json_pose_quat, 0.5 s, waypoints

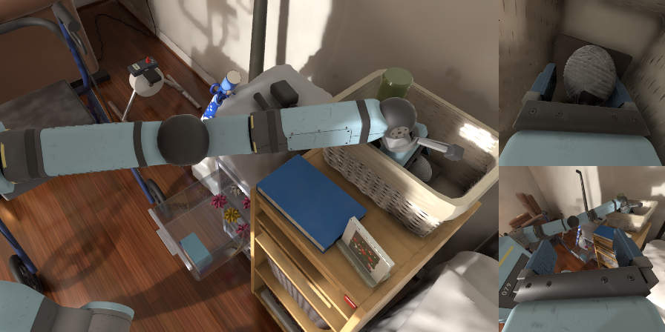R 595 -94 921, -5 100 -7, 100 4 -7, 94. L 912 528 544, 47 11 -88, -55 -74 -39, 77. Camera 626 -12 1190, -8 60 -79, 99 13 -1
{"right": {"position": [0.595, -0.094, 0.921], "rotation": [0.509, -0.523, -0.511, -0.453], "gripper": 0.094}, "left": {"position": [0.912, 0.528, 0.544], "rotation": [0.137, -0.910, 0.331, -0.207], "gripper": 0.077}}

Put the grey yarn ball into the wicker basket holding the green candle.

{"left": {"position": [0.912, 0.528, 0.550], "rotation": [0.136, -0.910, 0.331, -0.208], "gripper": 0.094}}
